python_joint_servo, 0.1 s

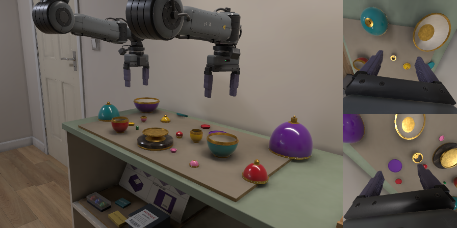R joints 1 -3 -16 93 -33 -95 -31, 400 -80 180, 0 0 -100, -98 17 0, 86. L joints -21 -10 24 113 -29 -90 -77, 280 319 165, 0 0 -100, 98 17 0, 82. Torso joints 786. Base. Camera -202 -730 335, 52 82 -26, 85 -53 2
right.servo_j([0.016, -0.056, -0.281, 1.615, -0.570, -1.661, -0.545])
right.gripper.move(0.086)
left.servo_j([-0.359, -0.177, 0.426, 1.971, -0.510, -1.576, -1.346])
left.gripper.move(0.082)
torso.move(0.786)
base.move(0.000, 0.000, 0.000)

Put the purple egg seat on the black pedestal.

right.servo_j([0.015, -0.057, -0.282, 1.616, -0.570, -1.660, -0.545])
left.servo_j([-0.360, -0.176, 0.426, 1.971, -0.510, -1.577, -1.346])
base.move(0.013, -0.012, 0.047)
